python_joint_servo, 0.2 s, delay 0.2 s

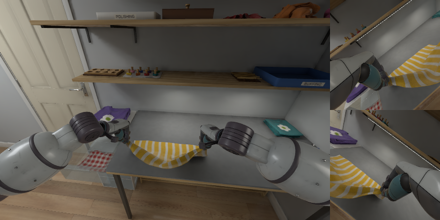R joints 68 52 -59 129 30 -78 60, 644 -135 1036, 19 3 -98, 97 14 19, 0, tips 19 50 153, 31 58 153, 4 59 154. L joints 43 57 -28 127 40 -70 37, 645 260 1035, 18 -4 -98, -96 20 -19, 0, tips 17 -51 153, 29 -57 153, 3 -61 154. Torso joints 521. Base. Head 6 32. Camera 174 9 1518, 85 9 -52, 10 -99 0
right.servo_j([1.181, 0.903, -1.028, 2.246, 0.518, -1.356, 1.047])
right.gripper.move(0.000)
right.move_thumb(0.019, 0.050, 0.153)
right.move_index(0.031, 0.058, 0.153)
right.move_middle(0.004, 0.059, 0.154)
left.servo_j([0.756, 0.997, -0.484, 2.210, 0.690, -1.220, 0.642])
left.gripper.move(0.000)
left.move_thumb(0.017, -0.051, 0.153)
left.move_index(0.029, -0.057, 0.153)
left.move_middle(0.003, -0.061, 0.154)
torso.move(0.521)
base.move(0.000, 0.000, 0.000)
head.move(0.100, 0.550)

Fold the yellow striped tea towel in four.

right.servo_j([1.185, 0.903, -1.028, 2.247, 0.516, -1.357, 1.046])
right.move_thumb(0.027, 0.087, 0.135)
right.move_index(0.028, 0.036, 0.142)
right.move_middle(0.007, 0.048, 0.148)
left.servo_j([0.761, 0.997, -0.482, 2.212, 0.690, -1.223, 0.643])
left.move_thumb(0.026, -0.089, 0.134)
left.move_index(0.028, -0.037, 0.142)
left.move_middle(0.007, -0.048, 0.147)
head.move(0.097, 0.560)
